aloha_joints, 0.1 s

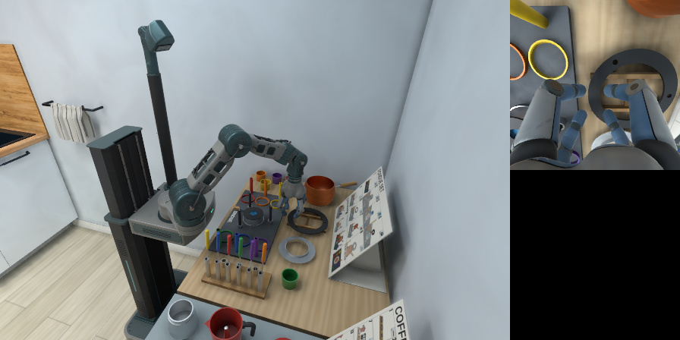R joints 39 -81 37 86 0 57 88, 518 198 903, 0 0 -100, 70 -71 0, 50, tips 0 -34 157, 34 0 157, 0 35 158, -35 0 157. Torso joints 592. Base. Camera 656 -794 1671, -26 83 -49, 95 30 0
[0.676, -1.419, 0.650, 1.495, -0.003, 1.001, 1.541, 0.31, 0.000, -0.034, 0.157, 0.034, 0.000, 0.157, 0.000, 0.035, 0.158, -0.035, 0.000, 0.157, 0.592, 0.000, 0.000, 0.000]

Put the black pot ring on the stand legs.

[0.679, -1.420, 0.682, 1.510, -0.004, 0.953, 1.540, 0.31, 0.000, -0.034, 0.157, 0.034, 0.000, 0.157, 0.000, 0.035, 0.158, -0.035, 0.000, 0.157, 0.592, 0.000, 0.000, 0.000]
